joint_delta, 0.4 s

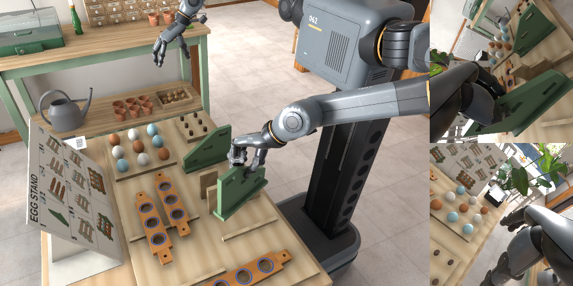R joints 6 138 -41 118 -28 13 154, 470 -415 289, 0 0 -100, 100 0 0, 96, tips 17 -13 122, 29 106 123, 6 107 125, -18 107 121. L joints 90 92 -108 134 70 -23 -9, 516 183 232, 33 12 -94, -30 96 1, 8, tips 17 -36 123, 25 -61 125, 6 -60 123, -14 -43 56. Torso joints 740. Base. Camera 840 681 812, -34 -69 -63, -89 45 -2

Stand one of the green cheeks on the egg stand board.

R504501498501500501500500 L497437470437785547101492t505468484i498519492m500516491r500500500 T499
